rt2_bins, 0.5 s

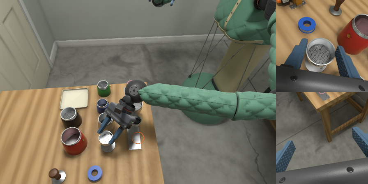R 592 -5 278, 37 69 -61, 89 -45 3, 110. L 952 635 90, 65 50 -58, 61 -79 -1, 54. Camera 903 950 757, -13 -60 -79, -98 18 3

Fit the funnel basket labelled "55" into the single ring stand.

0 128 128 128 128 128 128 0 128 128 127 128 128 128 95
